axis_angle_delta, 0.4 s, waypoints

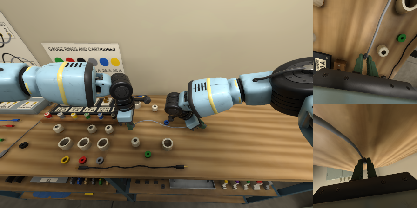R 513 -221 43, 3 -73 -68, 100 5 0, 12. L 491 117 66, -1 0 -100, -100 -6 1, 12. Base. Head 0 42. Camera 194 0 465, 74 0 -67, 0 -100 0

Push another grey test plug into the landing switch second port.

right position: -1.6 2.1 4.8; rotation: 0.77 -0.42 -0.49 26.5; gripper: 0.0
left position: -0.7 0.2 4.2; rotation: -0.56 -0.35 0.75 15.4; gripper: 0.0
base: 0.0 0.0 0.0
head: -0.1 0.0
